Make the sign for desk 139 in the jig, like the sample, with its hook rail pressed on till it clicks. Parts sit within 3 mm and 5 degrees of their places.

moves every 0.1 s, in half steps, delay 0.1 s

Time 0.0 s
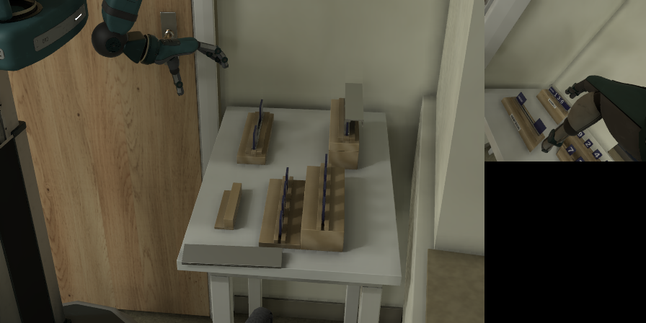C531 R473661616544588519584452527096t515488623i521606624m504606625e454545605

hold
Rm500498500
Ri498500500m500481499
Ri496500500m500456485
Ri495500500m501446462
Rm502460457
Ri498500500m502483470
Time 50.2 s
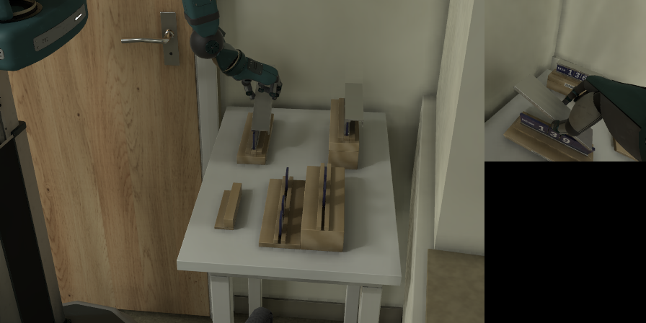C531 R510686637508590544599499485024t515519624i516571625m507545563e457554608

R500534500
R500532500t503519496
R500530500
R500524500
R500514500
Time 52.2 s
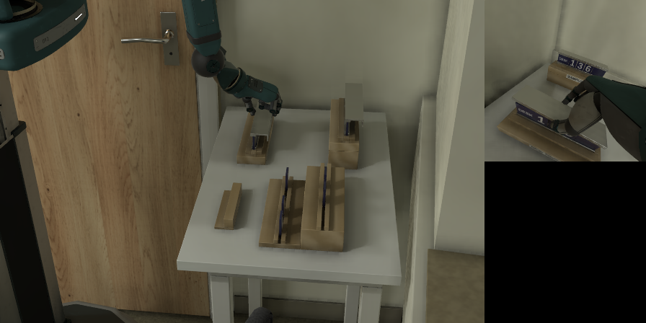C531 R510696636508590543599499485024t516519624i516571625m507545563e460564608

R500506500
R499506498
R499506498
R500508500
R500508500
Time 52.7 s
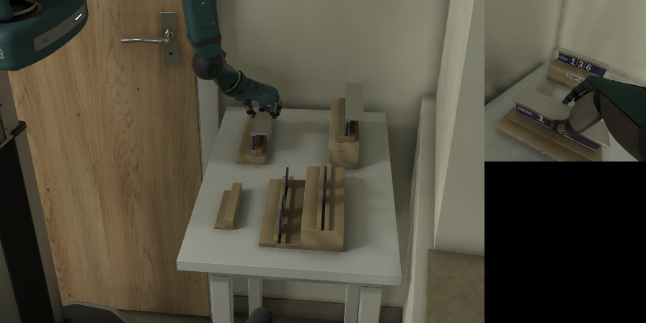C531 R510697636508590543599499485024t516519624i516571625m507545563e460566608

R498508501
R498510501
hold
hold
R497504499
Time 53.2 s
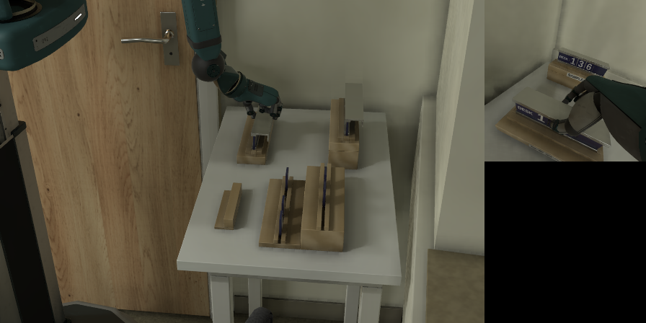C531 R510698636508590543599498485024t517519624i516571625m507545563e460567609

R497498499
R498494501
R500492500
hold
R500496500
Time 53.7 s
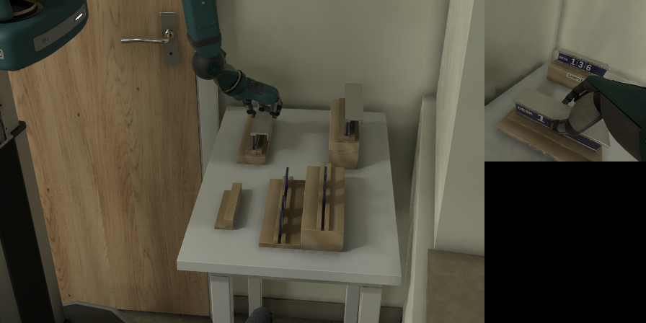C531 R510697636508590543599499485024t516519624i516571625m507545563e460566608

Rt500519496
R498498501
hold
hold
R500498500
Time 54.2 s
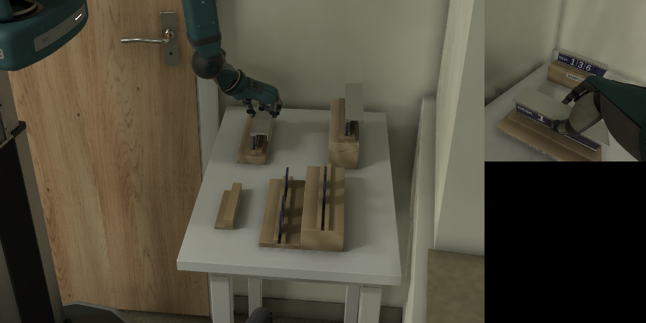C531 R510697636508590543599499485024t515519624i516571625m507545563e460565608

hold
R500500500
R501504502498498501500
R501504502500498494500
R498502501506498486500
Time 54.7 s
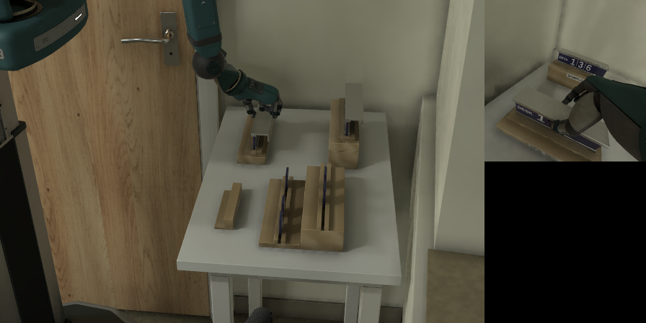C531 R510697636508590543599498485024t515519624i516571625m507545563e460565608

R497502499506500486500
R500504500
hold
R502504499
hold
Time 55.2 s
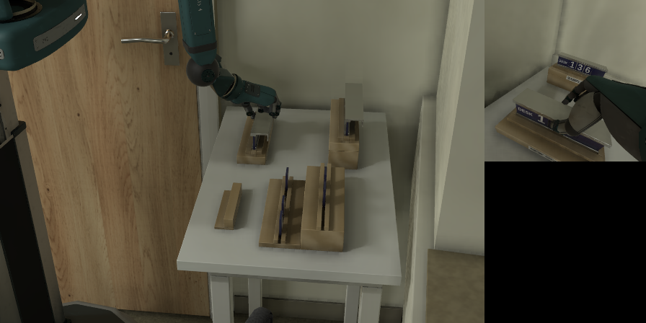C531 R510698636514588545599491485024t516519624i516571625m507545563e461569609

Rt500518496i502482495
Rt500509499i501491499
Rt500499500i500501500
R502504499499500498500t500498500i500502500
Rt500496500i500504500
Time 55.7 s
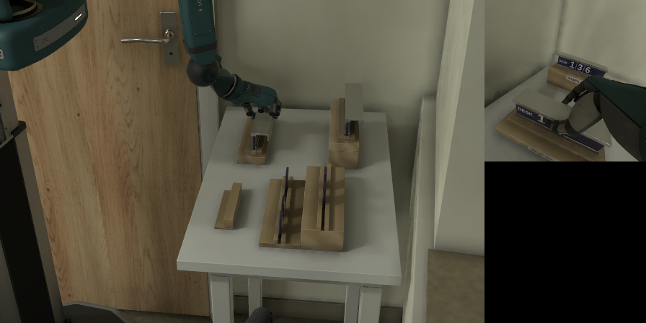C531 R510698636515588545599491485025t516518624i516572626m507545563e461569609

Rt499489500i500512500m500499503
Rt499488500i500515500m500499507
Rt500493500i500510500m500498507
Rt500498500m500500506
Rm500500505
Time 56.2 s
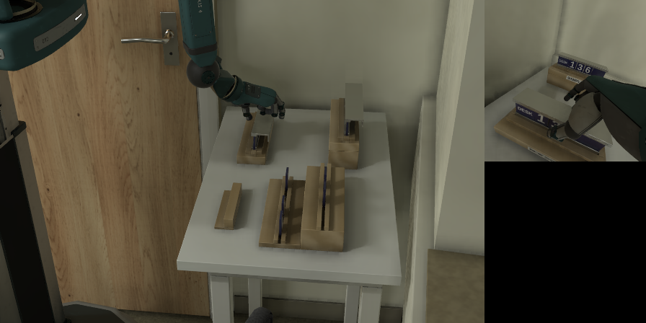C531 R510698636515588545598491485044t515506624i515587626m507543570e461569609

Rt500499500i500502500
R497486499t500496500i500505500
R497468499
R496454493
R488450483499502503500
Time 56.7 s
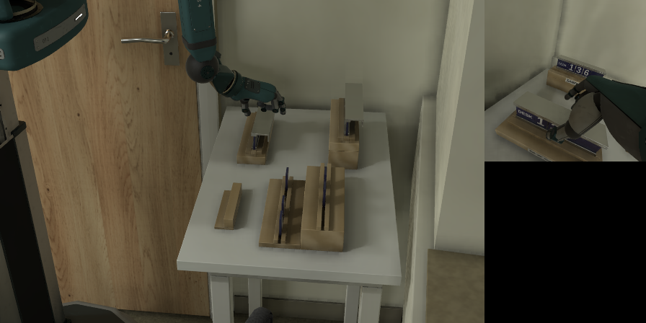C531 R510694636515588545598491485050t515503624i515592626m507543574e460566608

R477454467498504507500
R468460451497508511500
R465466448497508511500
R465472450497508509500
R473480460496506508500
